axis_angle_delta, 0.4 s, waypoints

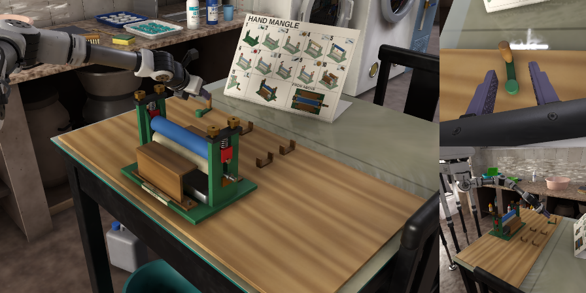R 937 286 89, 75 18 -64, 26 -96 3, 42. Base. Camera 129 -673 609, 59 64 -49, 73 -68 0

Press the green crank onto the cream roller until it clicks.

position: 0.5 0.8 -1.3; rotation: 0.77 -0.40 -0.49 2.1
base: 0.0 0.0 0.0
